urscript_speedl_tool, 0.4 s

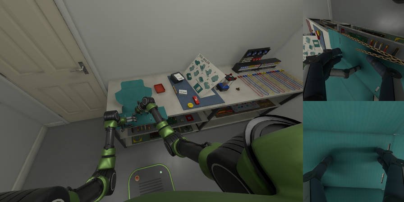R -102 825 485, -5 98 19, 94 -2 35, 111, tips 0 -64 145, 12 62 147, -12 66 145. L -158 786 387, 68 67 30, -66 74 -15, 61, tips 0 40 146, 12 -38 146, -12 -39 146. Base. Head -12 52. Camera 843, 0 79 62, 100 0 0

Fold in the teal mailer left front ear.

speedl(in_tool([0.000, 0.000, 0.000, 0.00, 0.00, 0.00]), a=5) # right
rq_move(36) # right
set_thumb([0.000, 0.000, 0.000]) # right
set_index([0.000, 0.000, 0.000]) # right
set_middle([0.000, 0.000, 0.000]) # right
speedl(in_tool([-0.045, 0.069, -0.164, 0.02, -0.06, -0.03]), a=5) # left
rq_move(131) # left
set_thumb([0.000, 0.000, 0.000]) # left
set_index([0.000, 0.000, 0.000]) # left
set_middle([0.000, 0.000, 0.000]) # left
set_base([0.000, 0.000, 0.000])
set_head([0.00, 0.00])
